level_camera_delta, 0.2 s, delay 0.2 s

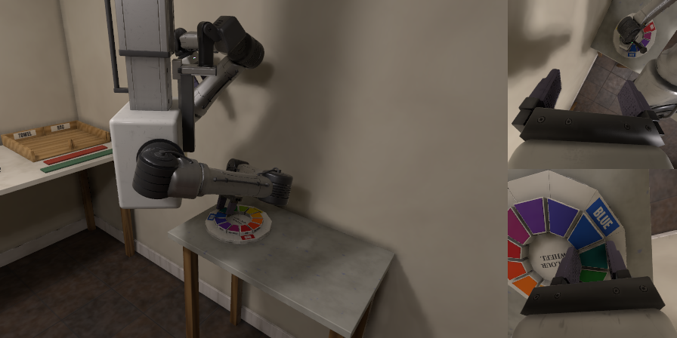R -78 709 1186, -25 92 -29, -76 0 65, 44. L -204 237 1391, 50 87 1, -29 18 -94, 94. Base. Camera 1534, 2 41 91, 100 -5 0

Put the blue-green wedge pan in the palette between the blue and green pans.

R500502500500500500515 L500500500 B500500500
